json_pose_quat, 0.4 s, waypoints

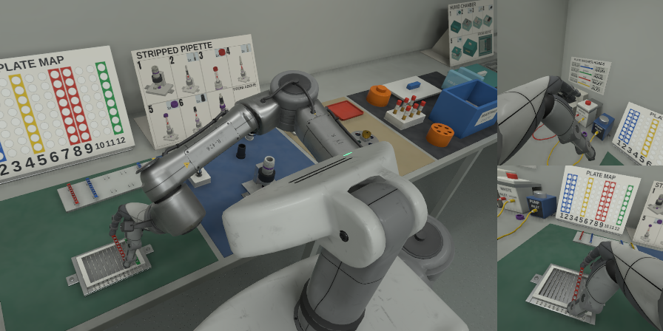R 492 135 55, 0 42 -91, 100 -2 -1, 52, tips 11 4 134, 17 98 136, 7 47 74, -11 45 66. L 476 394 390, 77 -14 -62, -40 -86 -31, 104, tips 9 10 133, 25 -112 135, 6 -113 135, -11 -113 131. Base. Camera -60 221 765, 61 -45 -65, -51 -85 11
{"right": {"position": [0.492, 0.135, 0.055], "rotation": [0.153, -0.697, -0.684, -0.151], "gripper": 0.052, "thumb": [0.011, 0.004, 0.134], "index": [0.017, 0.098, 0.136], "middle": [0.007, 0.047, 0.074], "ring": [-0.011, 0.045, 0.066]}, "left": {"position": [0.476, 0.394, 0.390], "rotation": [0.051, -0.862, 0.258, -0.432], "gripper": 0.104, "thumb": [0.009, 0.010, 0.133], "index": [0.025, -0.112, 0.135], "middle": [0.006, -0.113, 0.135], "ring": [-0.011, -0.113, 0.131]}, "base": [0.000, 0.000, 0.000]}

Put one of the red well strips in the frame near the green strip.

{"right": {"position": [0.492, 0.134, 0.044], "rotation": [0.154, -0.697, -0.684, -0.149], "gripper": 0.037, "thumb": [0.011, 0.009, 0.134], "index": [0.017, 0.093, 0.136], "ring": [-0.011, 0.044, 0.066]}, "left": {"rotation": [0.052, -0.862, 0.259, -0.433]}, "base": [0.000, 0.000, 0.001]}
